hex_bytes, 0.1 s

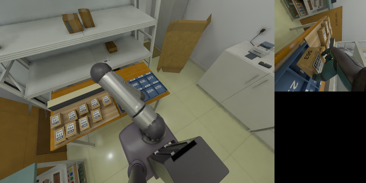R -130 772 402, -29 79 54, -88 0 -48, 51, tips 15 3 125, 15 92 126, 7 45 63, -10 42 56, -22 42 51. Base. Camera 1619, 0 83 56, 100 0 0

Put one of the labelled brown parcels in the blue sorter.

83B800852800800800A0C800800800800800800800800800800800800800800800800800800
